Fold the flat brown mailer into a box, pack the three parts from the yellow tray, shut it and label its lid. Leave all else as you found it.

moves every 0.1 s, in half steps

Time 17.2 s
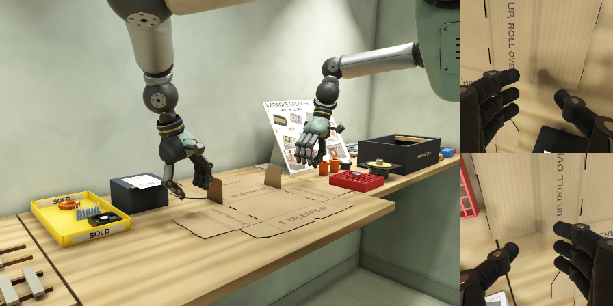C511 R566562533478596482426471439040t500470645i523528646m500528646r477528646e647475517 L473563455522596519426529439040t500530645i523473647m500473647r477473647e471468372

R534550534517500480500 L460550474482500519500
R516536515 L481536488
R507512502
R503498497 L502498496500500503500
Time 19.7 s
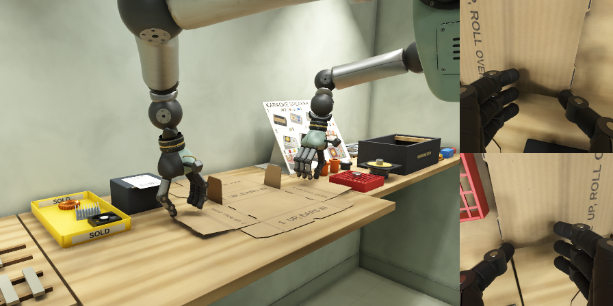C511 R565573535485598487424480438045t500465646i523528646m500528646r477528646e640478517 L471574457515598512424519438045t500535646i523473647m500473647r477473647e473471380

R485458484t500510498 L519458509t500491498
R478460479t500511498e484474504 L523458517t500490498
R473462476t500512498e477466505 L527462521t500488498
R470466473t500513497e477474502 L533466524t500487498
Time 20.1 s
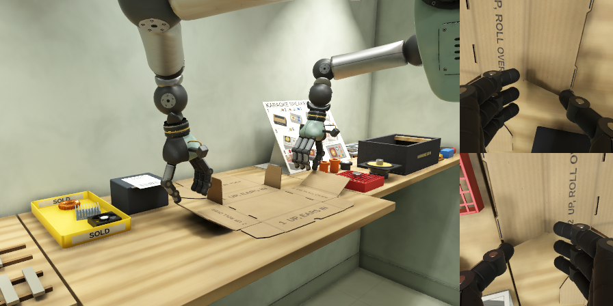C511 R563565532485598488424481438046t500464646i523528646m500528646r477528646e639472517 L474566458515598512424519438046t500536646i523473647m500473647r477473647e473468381

R466472469t500514497e472478502 L537472529t500486497
R465482467t500515497e470480500 L540480529t500485497
R470490468t500515497 L539488524t500484497
R499496466494500505500t500514498 L537496496505500493500t500485497
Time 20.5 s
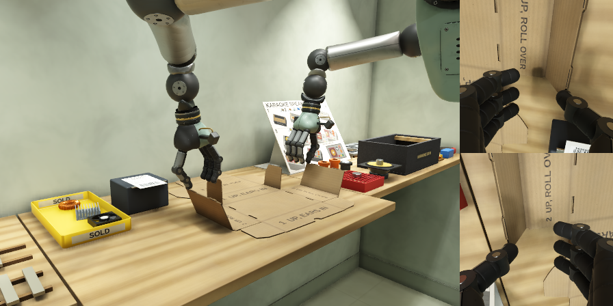C511 R556558527485598488424481438038t500472643i523528646m500528646r477528646e635467518 L480558464514598512424519438040t500530644i523473647m500473647r477473647e474466385

R534500463493500507500 L533500462508500490500t500488498e484504447
R554496461493500507500t500503501 L530498440508500490500t500494500
R555486463494500508500t500494502 L525488439508500490500t500504502
R554486464494500508500t500491502 L523486439506500492500t500509502
